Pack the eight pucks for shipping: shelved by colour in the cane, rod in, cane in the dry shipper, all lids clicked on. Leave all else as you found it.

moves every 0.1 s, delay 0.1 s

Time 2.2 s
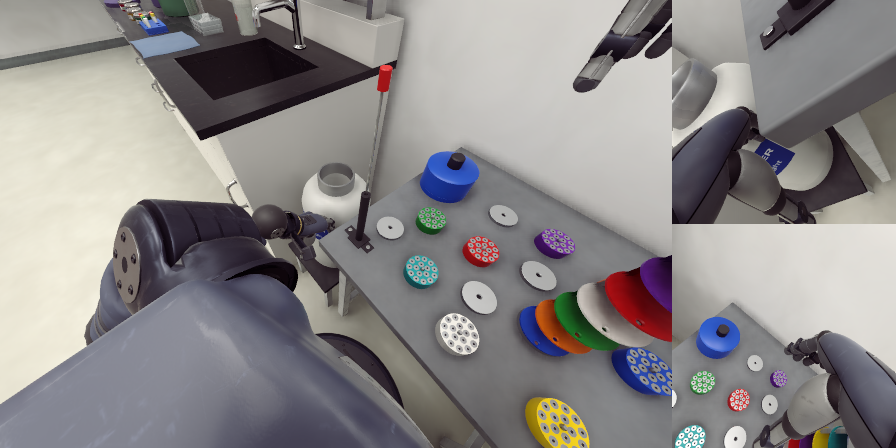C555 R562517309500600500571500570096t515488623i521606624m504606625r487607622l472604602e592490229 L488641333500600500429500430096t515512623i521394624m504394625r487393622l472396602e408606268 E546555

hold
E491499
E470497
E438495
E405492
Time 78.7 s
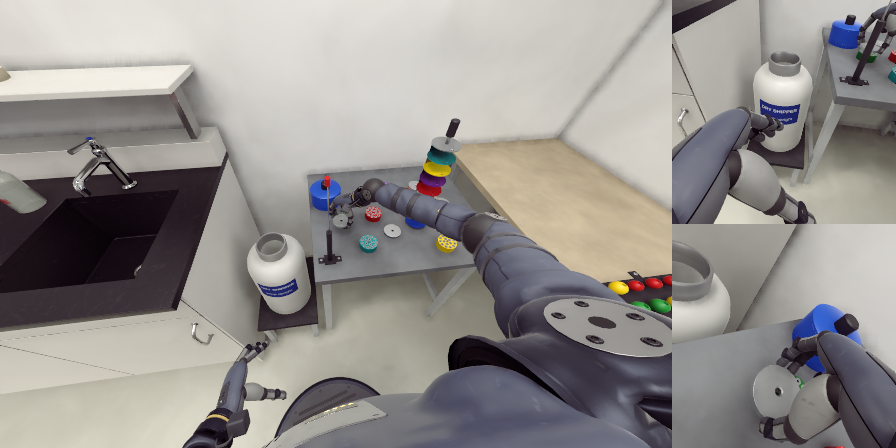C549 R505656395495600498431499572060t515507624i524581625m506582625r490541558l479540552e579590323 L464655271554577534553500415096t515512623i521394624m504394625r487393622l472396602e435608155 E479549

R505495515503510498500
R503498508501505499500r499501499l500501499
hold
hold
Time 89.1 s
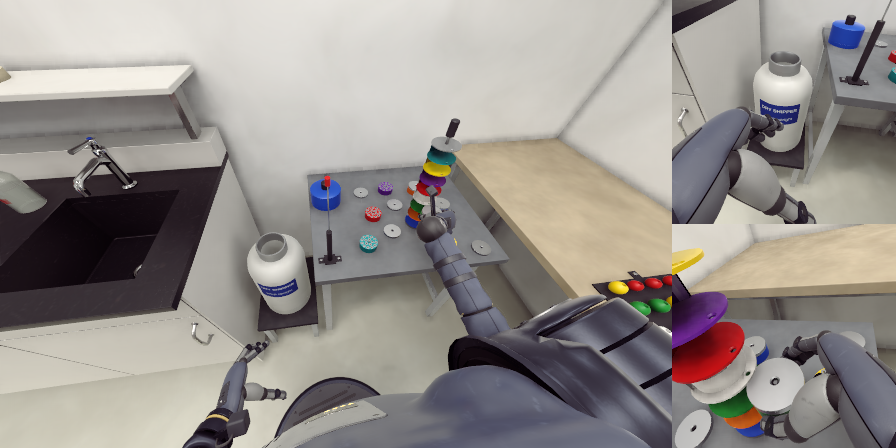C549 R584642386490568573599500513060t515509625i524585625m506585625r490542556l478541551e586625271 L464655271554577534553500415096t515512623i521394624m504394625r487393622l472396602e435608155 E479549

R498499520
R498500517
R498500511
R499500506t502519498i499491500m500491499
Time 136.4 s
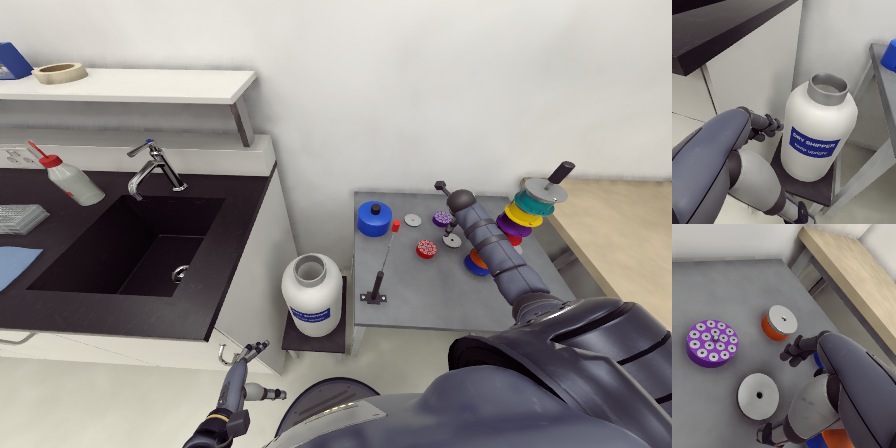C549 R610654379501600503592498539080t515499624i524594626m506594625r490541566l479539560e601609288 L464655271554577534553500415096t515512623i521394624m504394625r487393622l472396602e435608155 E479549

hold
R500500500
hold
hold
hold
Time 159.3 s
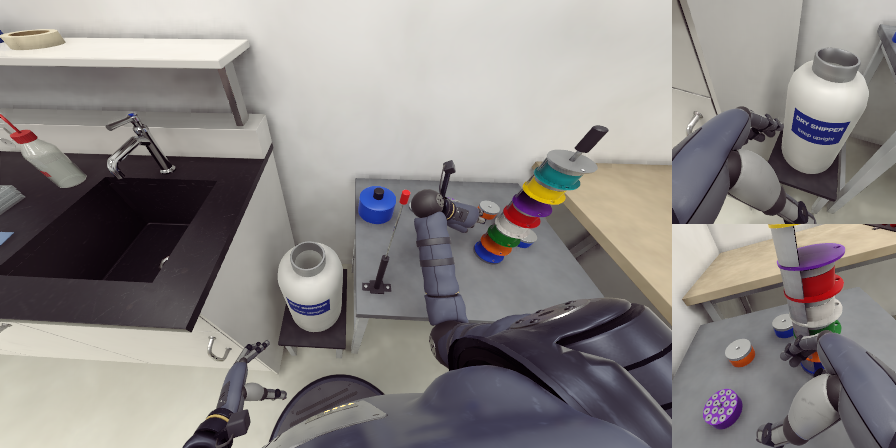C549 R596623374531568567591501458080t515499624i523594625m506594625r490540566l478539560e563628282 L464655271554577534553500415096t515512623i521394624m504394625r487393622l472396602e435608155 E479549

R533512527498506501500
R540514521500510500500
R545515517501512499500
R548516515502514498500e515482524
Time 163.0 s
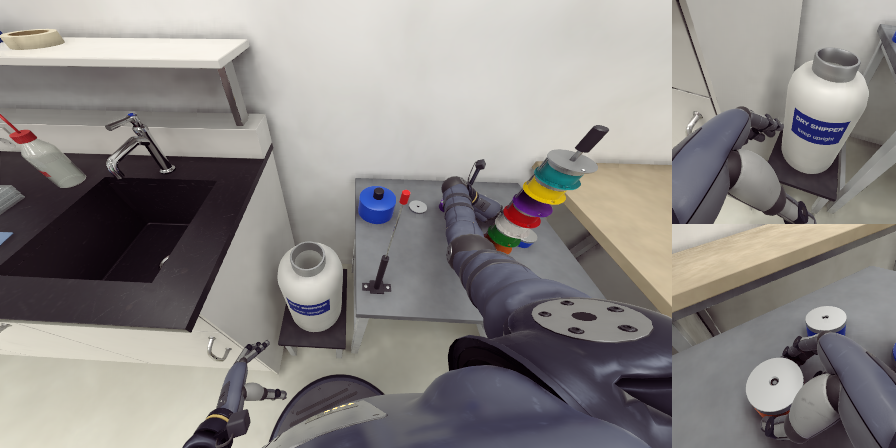C549 R640644398554567551569500428061t514509624i524585625m507584625r490540560l479539555e574602316 L464655271554577534553500415096t515512623i521394624m504394625r487393622l472396602e435608155 E479549

R470483488498496502500r500501498l500501498
R459491482497495503500
R455493478498494502500
R454496474499493501500r499501499l500501499
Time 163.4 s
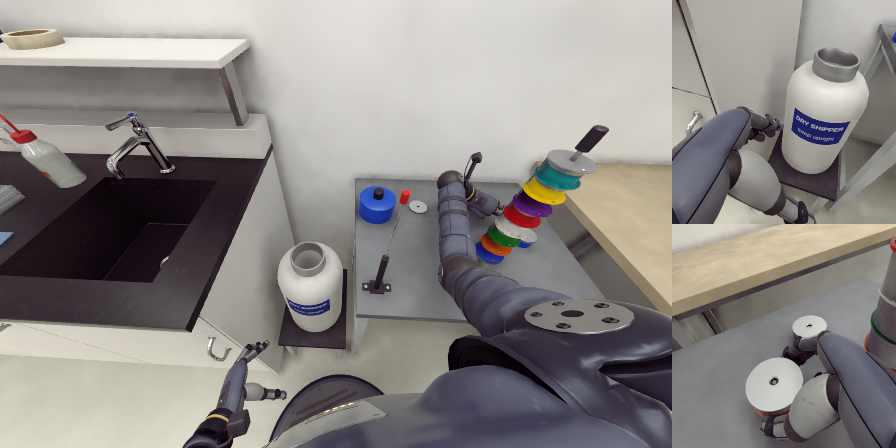C549 R629636393549570552573500431061t515509624i524585625m507584625r491541558l479540552e569612308 L464655271554577534553500415096t515512623i521394624m504394625r487393622l472396602e435608155 E479549

R455497472500493500500
R456498469502492498500e487525459
R458499466504492497500r500501499l500501499e490523454
R461499464504492497500
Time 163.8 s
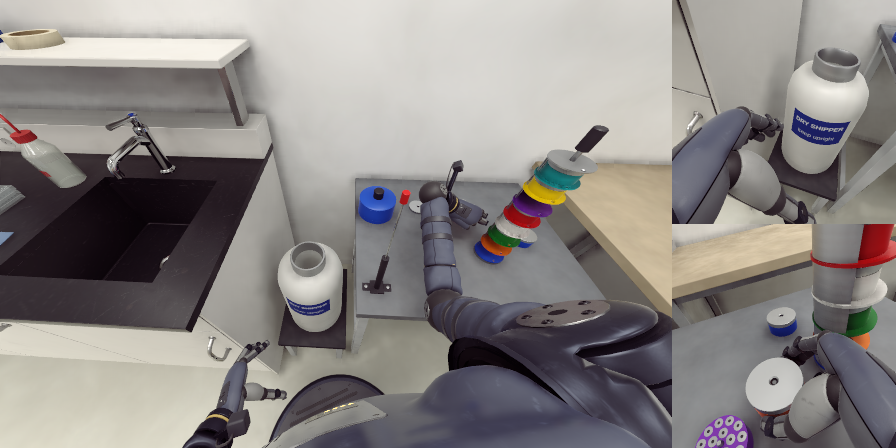C549 R609635381543570557580500440061t515509624i524585625m507584625r490541557l478541551e562624292 L464655271554577534553500415096t515512623i521394624m504394625r487393622l472396602e435608155 E479549

R466499463504492497500
R476499462504492497500e510512452
R486499461503492498500e524506452
R499498460501492499500e535500453
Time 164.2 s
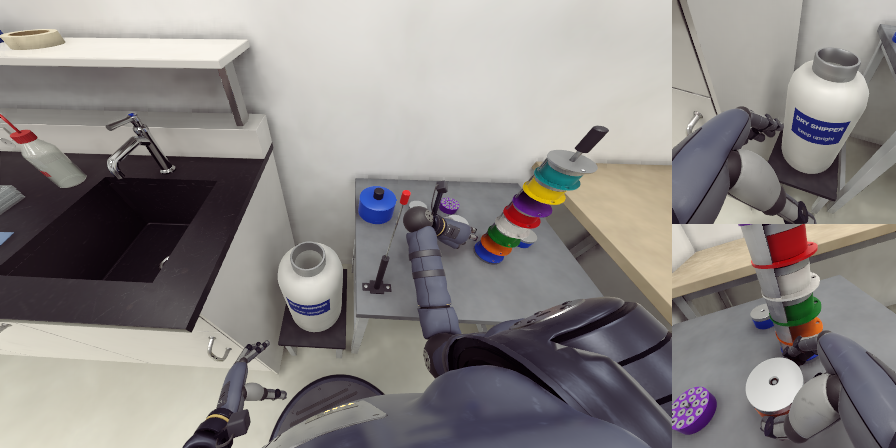C549 R595635365538565565586500450061t515509624i524585625m507584625r490542556l478542551e562631271 L464655271554577534553500415096t515512623i521394624m504394625r487393622l472396602e435608155 E479549

R510498459500492499500e537495451
R521498458500492500500e534491446
R528498458499492501500e530486443
R532497457499492500500e528479441
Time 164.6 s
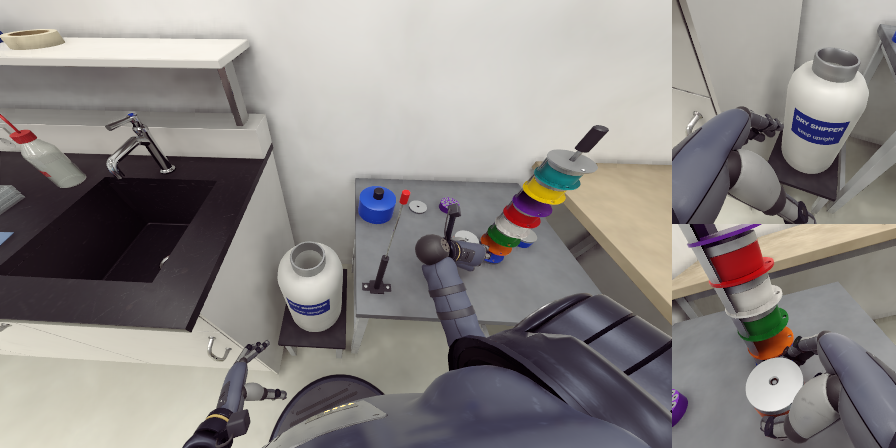C549 R598635347530565570592500460061t515509624i524585625m507584625r490542556l478542551e576630249 L464655271554577534553500415096t515512623i521394624m504394625r487393622l472396602e435608155 E479549

R533496458499492500500e525474441
R530496464499493500500e521473450
R526497474499495500500t504525497m499488498r500501500e517476463
R519498491499497500500e511486484
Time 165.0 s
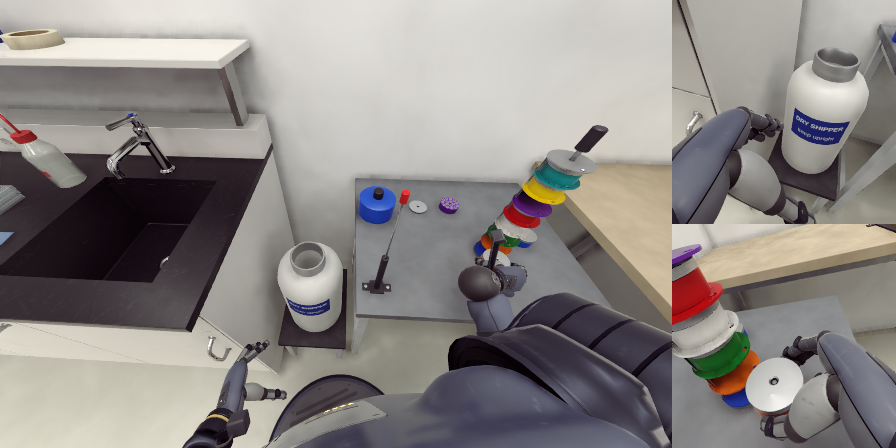C549 R612633331521566572596500472061t515509624i524585625m507584625r490542556l478542551e587619225 L464655271554577534553500415096t515512623i521394624m504394625r487393622l472396602e435608156 E479549

R513499505e502499502
R508500511e498506510
R504500510500500500500e500505510
Re501503506
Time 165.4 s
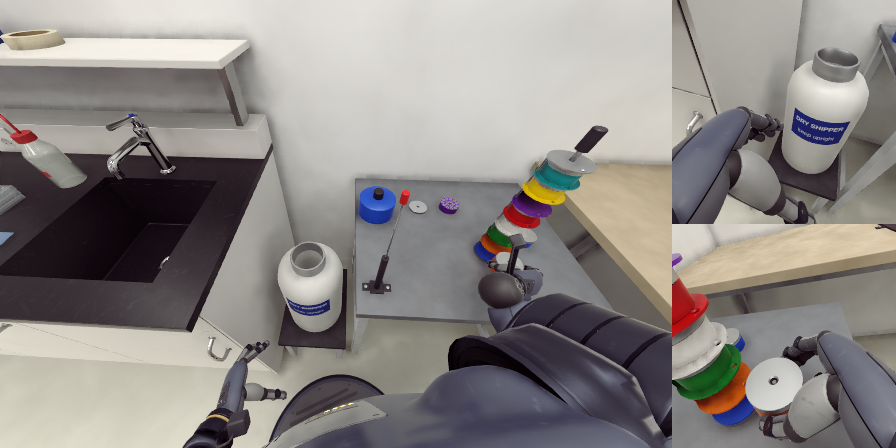C549 R618634330519567572597500475061t516509625i524585625m506584625r490543556l478542551e590617223 L464655271554577534553500415096t515512623i521394624m504394625r487393622l472396602e435608155 E479549

R500499501
Rt501525496i499487499
hold
hold
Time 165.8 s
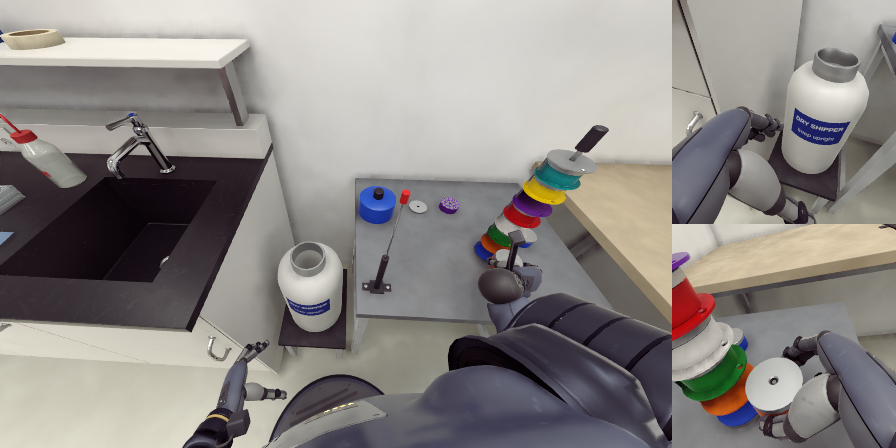C549 R618633332519567572597500475061t516509625i524585625m506584625r490543556l478542551e590618225 L464655271554577534553500415096t515512623i521394624m504394625r487393622l472396602e435608155 E479549

R500499500499500499500
R499499500
R500499502499500499500
R501499504
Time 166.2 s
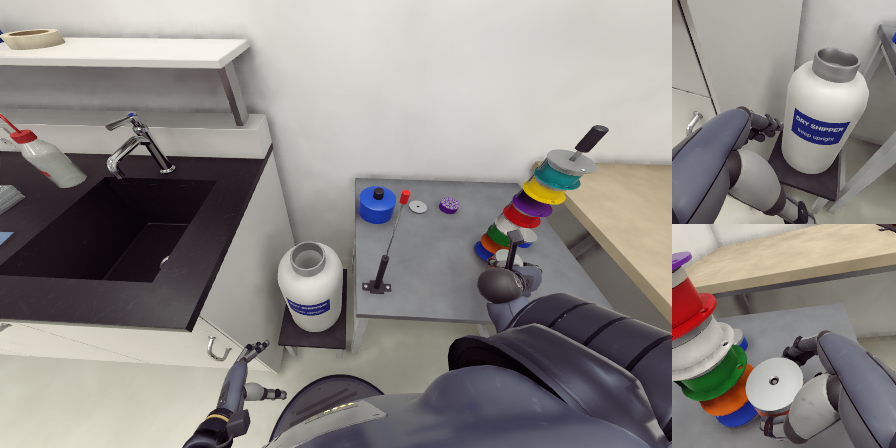C549 R618633332519567571597499475061t516509624i523585625m506584625r490543556l478542551e590618225 L464655271554577534553500415096t515512623i521394624m504394625r487393622l472396602e435608155 E479549

R502499509
R503499513
R504499516
R505499518
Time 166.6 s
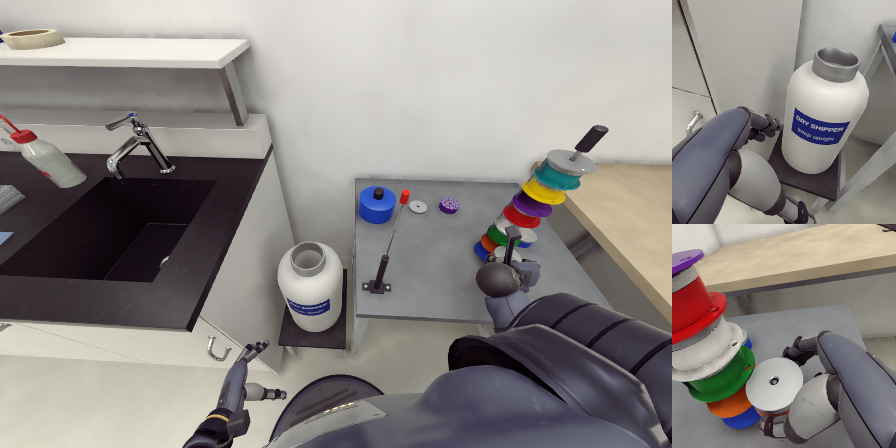C549 R619633335520567571597498475061t516509624i523585625m506584625r490543556l478542551e591619229 L464655271554577534553500415096t515512623i521394624m504394625r487393622l472396602e435608155 E479549

R505499518e507502519
R504499516t501524497m501488498e507501516
R503500511
R502500507t500519499i499490500m500491499
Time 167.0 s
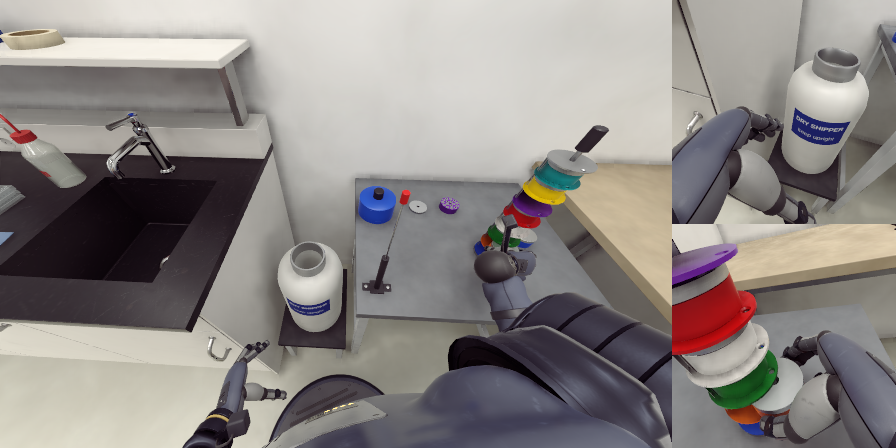C549 R621633343520567571597498475061t515509624i523585625m506584625r490543556l478542551e593620237 L464655271554577534553500415096t515512623i521394624m504394625r487393622l472396602e435608155 E479549

R500500503t500506500i500497500m499497500
Rt501499500i500501500m499501500
Rt501498500i500502500m500502500
Rt500497500i500503500m500503500
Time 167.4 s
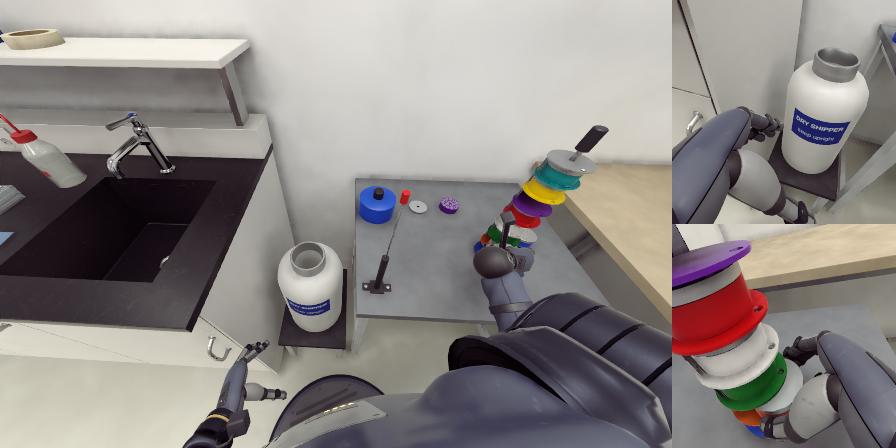C549 R622633345520567571597498475063t515508624i523586625m506585625r490543556l478542551e593621239 L464655271554577534553500415096t515512623i521394624m504394625r487393622l472396602e435608155 E479549

Rt500497500i500504500m500504500
Rm500503500
Ri500501500m500501500r500498503l500499501
Ri500499500r500498506l501498505
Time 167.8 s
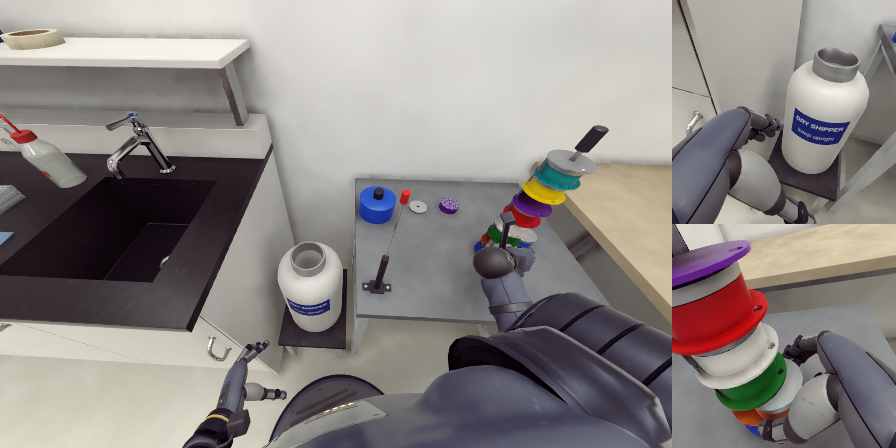C549 R622633345520567571597498475071t516504624i524590625m506589625r490543556l478542551e593621239 L464655271554577534553500415096t515512623i521394624m504394625r487393622l472396602e435608155 E479549

Rr500500505l500498504
R500500499t499501500r500499503l501498506
R499500494502500500500m501500500r500500502
R498500488504500499500t500504500i500496500m501496500r500499505l501500504
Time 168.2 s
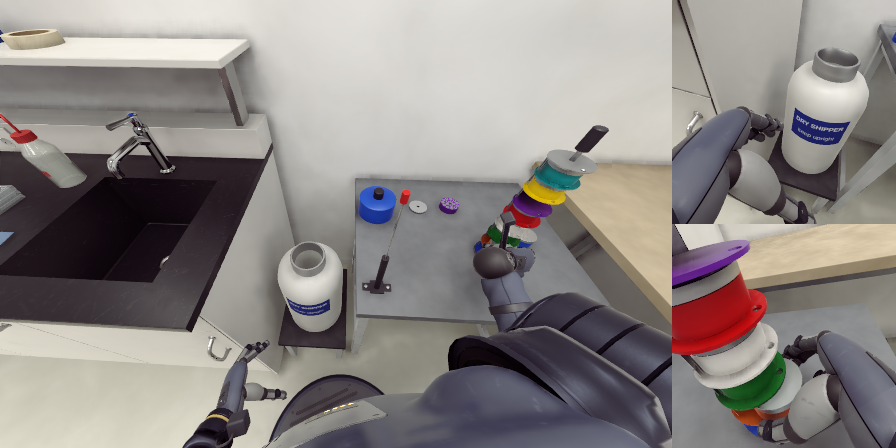C549 R622633345520567571597498475070t515504624i524589625m506589625r490541562l479539557e593621239 L464655271554577534553500415096t515512623i521394624m504394625r487393622l472396602e435608155 E479549

R497500484506500499500t500512500i500488500m500488500
R497500483508500499500t500512500i500488500m500488500
R497501487509500498500t500504500i500499500m500499500e491496477
R498501492508500498500t501511499i500496500m500496499r500500498l500500498e493497483
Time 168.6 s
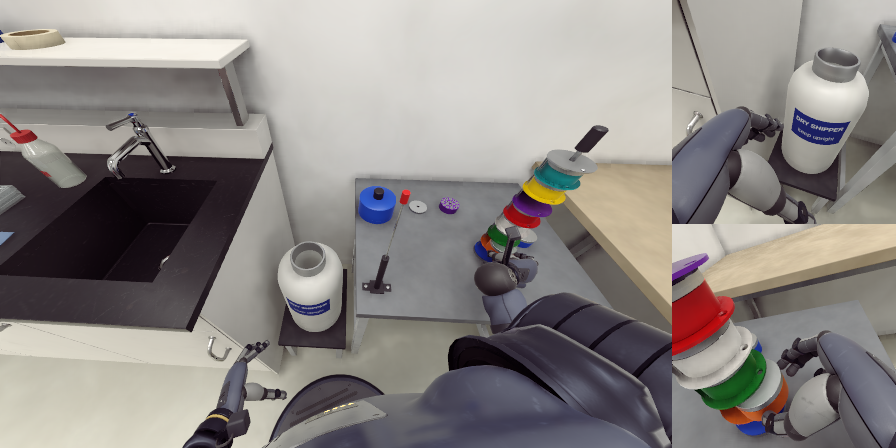C549 R621633338521560578597499475048t515515624i524578625m506578626r490540566l479539559e589620230 L464655271554577534553500415096t515512623i521394624m504394625r487393622l472396602e435608156 E479549

R499501496505499499500t500498500i500499500m500499500r499500500l500499500e493499490
R500500499503500500500t500507499i500494499m500493499r500500499l500500499e495500495
R500500501502500500500t499499500i500499500m500500501r500500501l500500501
R501500504m500500501
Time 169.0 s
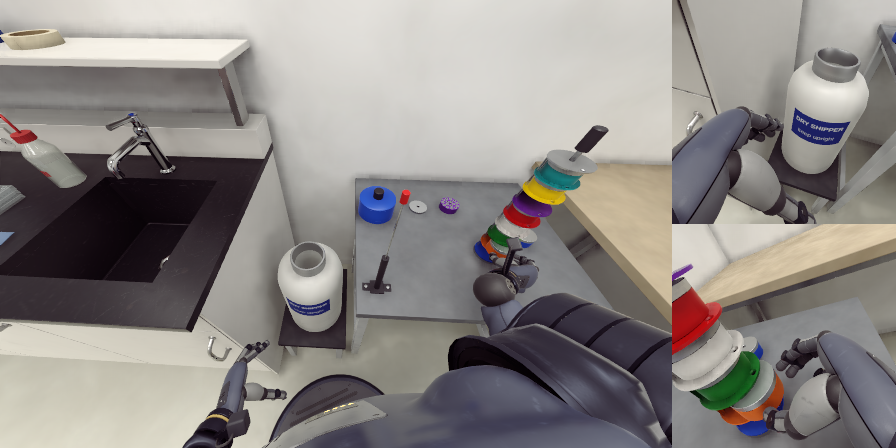C549 R620633337521554582597500475042t515519624i524576625m506575625r490540565l479539559e587619225 L464655271554577534553500415096t515512623i521394624m504394625r487393622l472396602e435608155 E479549

R502500508t500498500m500501500
R503500511
R504500513
R504500513i500499500
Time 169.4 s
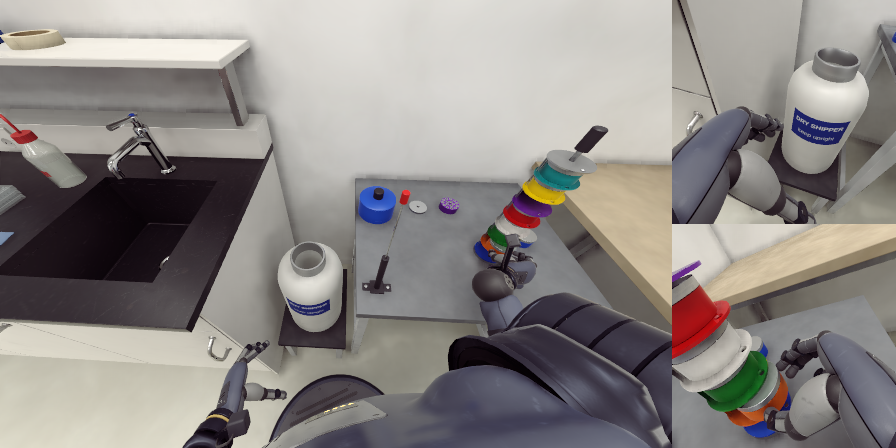C549 R621633341521553582597500475044t515517624i524577625m506576625r490540566l479539559e587620227 L464655271554577534553500415096t515512623i521394624m504394625r487393622l472396602e435608156 E479549

R503500512t501500501
R502500509
R502500506
R501500504e504500504
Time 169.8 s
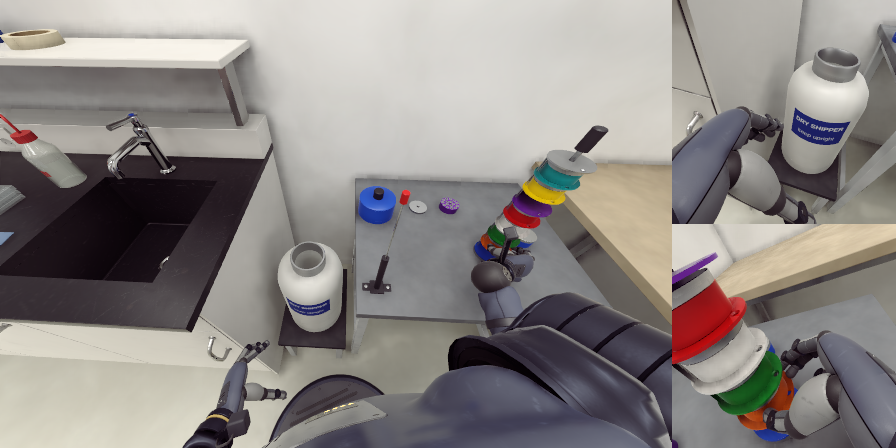C549 R622634345521553582597500475045t515517625i524577625m506576625r490540566l479539559e588622232 L464655271554577534553500415096t515512623i521394624m504394625r487393622l472396602e435608155 E479549

Re504499502
hold
hold
R498500493
